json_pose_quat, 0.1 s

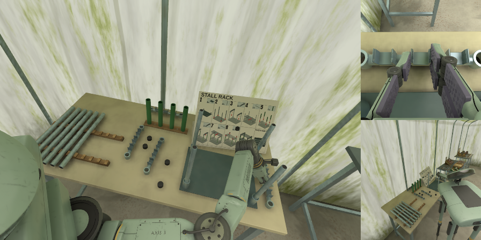R 951 -152 42, 45 -46 -76, -71 -71 1, 29. Base. Camera 343 -230 781, 43 57 -70, 84 -53 9
{"arm": {"position": [0.951, -0.152, 0.042], "rotation": [0.135, 0.867, -0.359, 0.317], "gripper": 0.029}, "base": [0.000, 0.000, 0.000]}

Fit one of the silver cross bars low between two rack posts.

{"arm": {"position": [0.951, -0.152, 0.058], "gripper": 0.000}}
